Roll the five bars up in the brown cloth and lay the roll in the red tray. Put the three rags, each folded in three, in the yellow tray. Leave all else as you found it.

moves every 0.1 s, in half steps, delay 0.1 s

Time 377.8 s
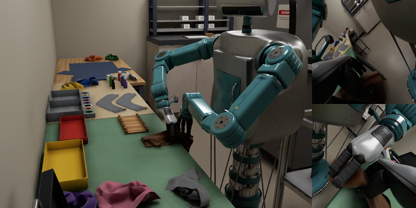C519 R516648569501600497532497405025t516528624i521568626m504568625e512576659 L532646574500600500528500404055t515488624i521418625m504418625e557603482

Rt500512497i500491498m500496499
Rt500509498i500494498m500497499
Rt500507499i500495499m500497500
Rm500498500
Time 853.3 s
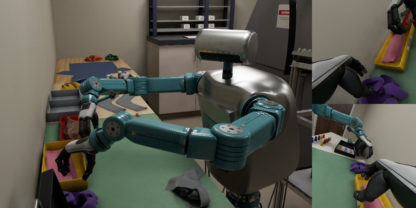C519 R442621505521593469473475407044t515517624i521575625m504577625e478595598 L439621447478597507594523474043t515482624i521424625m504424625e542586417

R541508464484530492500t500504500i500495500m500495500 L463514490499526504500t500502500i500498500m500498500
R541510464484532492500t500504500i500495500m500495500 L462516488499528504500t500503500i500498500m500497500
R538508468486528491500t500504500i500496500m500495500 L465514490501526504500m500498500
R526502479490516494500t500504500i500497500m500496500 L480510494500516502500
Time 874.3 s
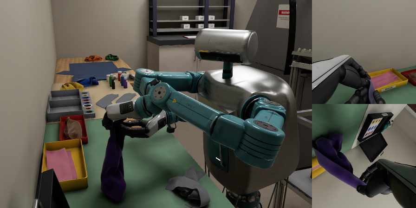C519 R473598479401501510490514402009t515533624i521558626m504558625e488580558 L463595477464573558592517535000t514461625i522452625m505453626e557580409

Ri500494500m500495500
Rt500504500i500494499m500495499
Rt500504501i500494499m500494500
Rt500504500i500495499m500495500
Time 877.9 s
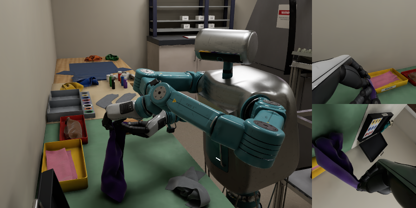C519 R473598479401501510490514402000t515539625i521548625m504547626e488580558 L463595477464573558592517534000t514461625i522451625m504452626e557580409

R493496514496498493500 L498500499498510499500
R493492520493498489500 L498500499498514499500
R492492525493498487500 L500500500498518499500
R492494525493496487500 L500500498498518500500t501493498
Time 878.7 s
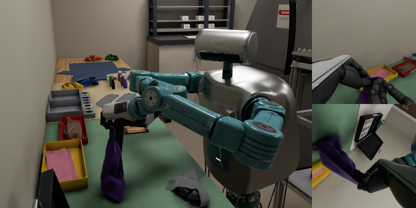C519 R470596487402519504497506400000t515539625i521548625m504550627e482583570 L463595477478575562598517513000t517463626i522450626m504454625e556581409

R493480524489496482500 L499500496498512500500
R495478524489496482500 L499500496498512500500e500500500
R495478524489496480500 L499500496498512500500
R495478524489496480500 L497500495498510500500
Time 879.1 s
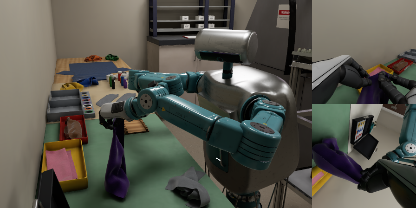C519 R469592491405532498502499400000t514539625i521548625m504551628e480583578 L463594477484576563598518504000t519464626i522449626m504454625e555581410

R494476526489498482500 L496502493498510499500
R494476526489498482500e494510534 L498502492498510499500
R496476526489496480500 L499504494498510499500
R495480522492496483500 L499504494496510501500
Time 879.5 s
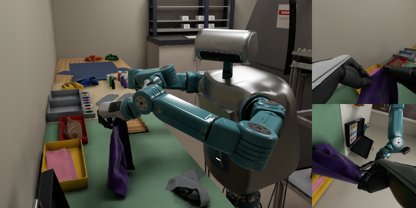C519 R469589496411545492505491401000t514539625i521548625m504551628e479584585 L463594477489577563598518496000t519463626i522449626m504453626e553582411

L499504494
hold
hold
hold
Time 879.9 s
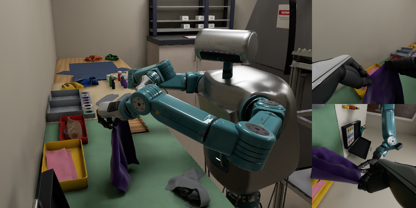C519 R468587497414550489506488401000t514539625i521548625m504551628e478585589 L463594477491577563598518492000t519463626i522448626m504453626e552583411

hold
hold
hold
hold
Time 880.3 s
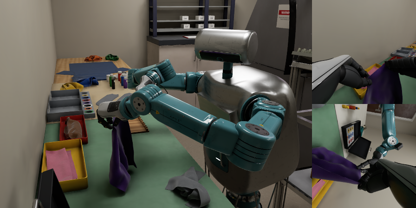C519 R468587497414550489506488401000t514539625i521548625m504551628e478585589 L463594477491577563598518492000t519463626i522448626m504453626e552583411

hold
hold
hold
hold
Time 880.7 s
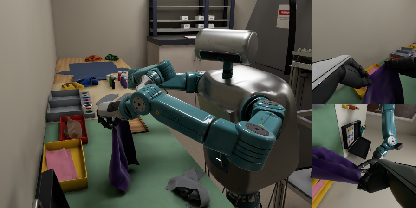C519 R468587497414550489506488401000t514539625i521548625m504551628e478585589 L463594477491577563598518492000t519463626i522448626m504453626e552583411

hold
hold
hold
hold
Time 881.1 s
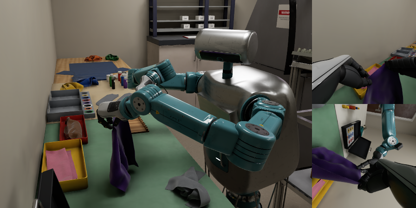C519 R468587497414550489506488401000t514539625i521548625m504551628e478585589 L463594477491577563598518492000t519463626i522448626m504453626e552583411

hold
hold
hold
hold
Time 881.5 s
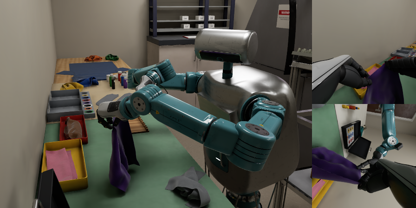C519 R468587497414550489506488401000t514539625i521548625m504551628e478585589 L463594477491577563598518492000t519463626i522448626m504453626e552583411

hold
hold
hold
hold
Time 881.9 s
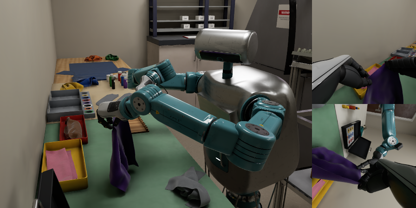C519 R468587497414550489506488401000t514539625i521548625m504551628e478585589 L463594477491577563598518492000t519463626i522448626m504453626e552583411

hold
R499496502498502500500
L501504494500498498500
R499492504500502498500 L501504494501500498500
R498484509497500495500 L499506494506500499500
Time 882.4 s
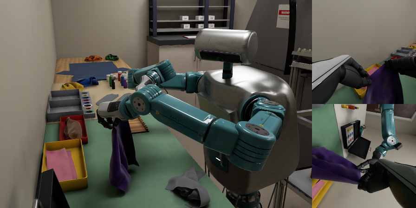C519 R468587497414550488506487401000t514539625i521548625m504551628e478585589 L463594477491577563598518492000t519463626i522448626m504453626e552583411

R498478511496498491500 L499506494508500498500
R498474511493498489500 L499506494510502498500
R498470511493498487500 L498504492512502499500
R496468511493498487500 L500506492512500499500
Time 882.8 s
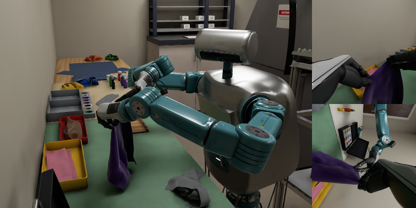C519 R469583499418555485507484402000t514540625i521548625m504551628e478584591 L463594477492573568598518492000t519462626i522448626m504453626e552585411

R497466513493498487500 L500508492512500497500
R497466513493498487500 L500508492512502497500
R498470511493498487500 L499504494512502499500
R498470511491498488500 L499508494512502499500
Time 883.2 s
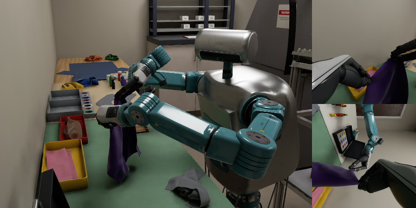C519 R468578500424562480507478403000t513540625i521548625m504551628e478583593 L463594477494567574598518492000t517461625i522448626m505455625e553588410

R498468511491498490500 L499508494512502497500
R499482506496498493500 L500502498508502498500
hold
hold
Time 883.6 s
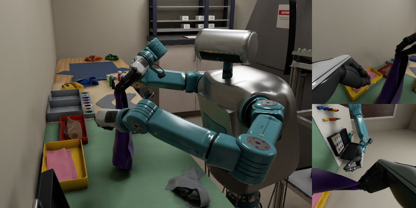C519 R468573502429567476507473404000t513539625i521548625m504550627e478582595 L463595476495561579598517492000t516460625i522450626m504455625e553591410

Lt499498499i499500500m500495500
hold
Lt499497499
Lt500496499i500502499m500499500
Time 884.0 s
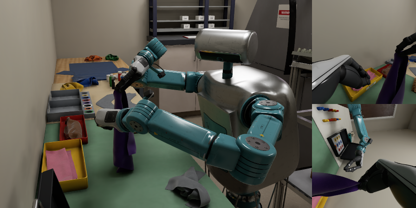C519 R468573502430567476507473404000t513539625i521548625m504550627e478582595 L463595476496561579598517492000t515460625i521449626m504451625e553591410

hold
Lt500496499
Lt500496499
Li499503499
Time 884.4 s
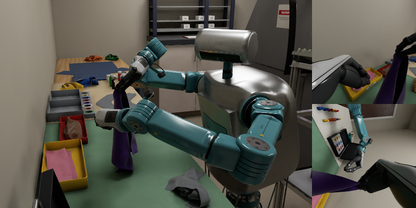C519 R468573502430567476507473404000t513539625i521548625m504550627e478582595 L463595476496561579598517492000t515459625i522448626m504450625e553591410

hold
hold
hold
hold
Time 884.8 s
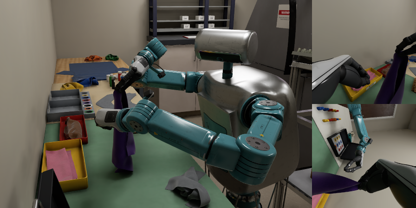C519 R468573502430567476507473404000t513539625i521548625m504550627e478582595 L463595476496561579598517492000t515458625i521448626m504450625e553591410

hold
hold
hold
hold
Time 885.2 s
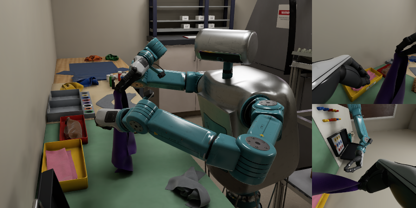C519 R468573502430567476507473404000t513539625i521548625m504550627e478582595 L463595476496561579598517492000t515458625i521448626m504450625e553591410

hold
hold
hold
hold
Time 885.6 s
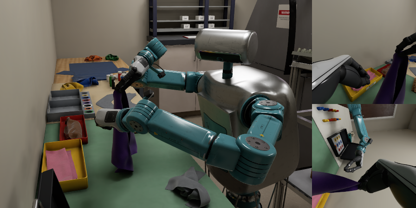C519 R468573502430567476507473404000t513539625i521548625m504550627e478582595 L463595476496561579598517492000t515458625i521448626m504450625e553591410

hold
hold
hold
hold
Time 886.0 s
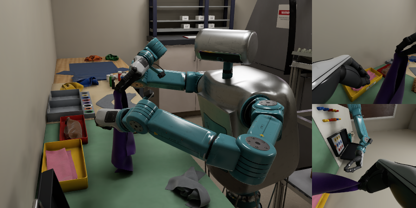C519 R468573502430567476507473404000t513539625i521548625m504550627e478582595 L463595476496561579598517492000t515458625i521448626m504450625e553591410

hold
hold
hold
hold
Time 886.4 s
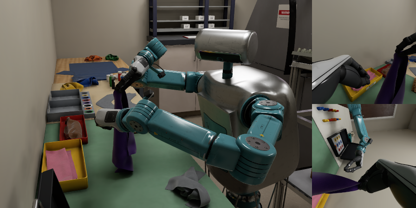C519 R468573502430567476507473404000t513539625i521548625m504550627e478582595 L463595476496561579598517492000t515458625i521448626m504450625e553591410

hold
hold
hold
hold
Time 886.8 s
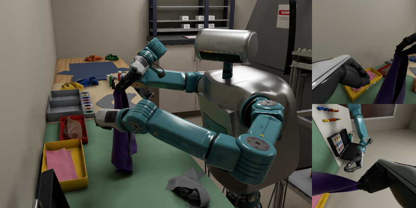C519 R468573502430567476507473404000t513539625i521548625m504550627e478582595 L463595476496561579598517492000t515458625i521448626m504450625e553591410

hold
hold
hold
hold
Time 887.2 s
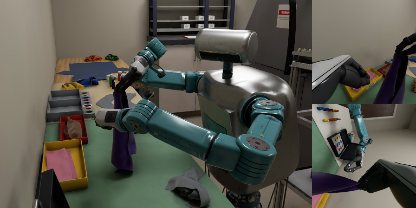C519 R468573502430567476507473404000t513539625i521548625m504550627e478582595 L463595476496561579598517492000t515458625i521448626m504450625e553591410

hold
hold
hold
hold
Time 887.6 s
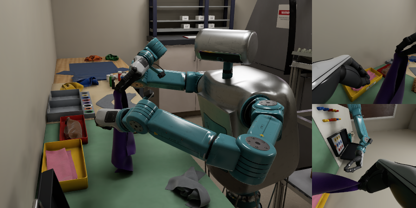C519 R468573502430567476507473404000t513539625i521548625m504550627e478582595 L463595476496561579598517492000t515458625i521448626m504450625e553591410

hold
hold
hold
hold
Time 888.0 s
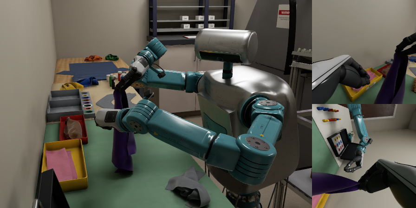C519 R468573502430567476507473404000t513539625i521548625m504550627e478582595 L463595476496561579598517492000t515458625i521448626m504450625e553591410

hold
hold
hold
hold
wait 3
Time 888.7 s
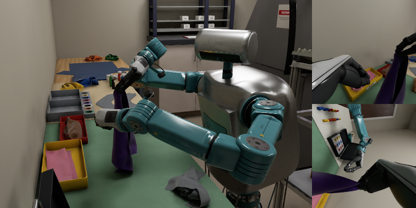C519 R468573502430567476507473404000t513539625i521548625m504550627e478582595 L463595476496561579598517492000t515458625i521448626m504450625e553591410

Lt500497499i500503499
hold
hold
hold
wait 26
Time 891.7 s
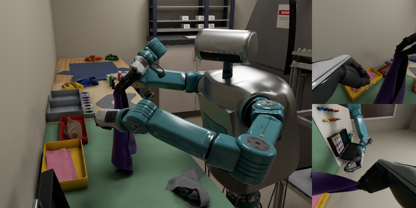C519 R468573502430567476507473404000t513539625i521548625m504550627e478582595 L463595476496561579598517492000t515458624i521448626m504450625e553591410

hold
hold
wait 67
L505500503502498500500
L509500504504494499500
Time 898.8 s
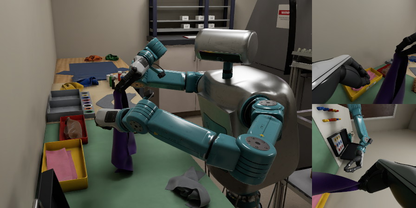C519 R468573502430567476507473404000t513539625i521548625m504550627e478582595 L463595476495561579598517492000t515458624i521448626m504450625e553591410

L516500506508486498500t500498499i500501499m500499500
L525500508514480499500t500500499i500500499m500497500e543486481
L531500511518474498500t500507500i500491501m500491501e553482479
R500498500 L536498512518472498500t500503500i500498500m500496500
